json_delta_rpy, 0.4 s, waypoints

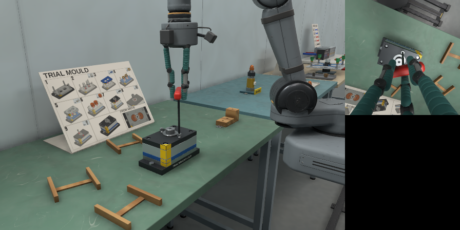R 430 281 225, -2 -1 -100, -90 44 1, 30. Base. Camera -65 922 411, 60 -74 -30, -77 -63 -1

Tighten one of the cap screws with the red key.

{"arm": {"position": {"x": -1.1, "y": 3.9, "z": -0.1}, "rotation": {"roll": -0.2, "pitch": -0.4, "yaw": -49.4}, "grip": 0.16}}
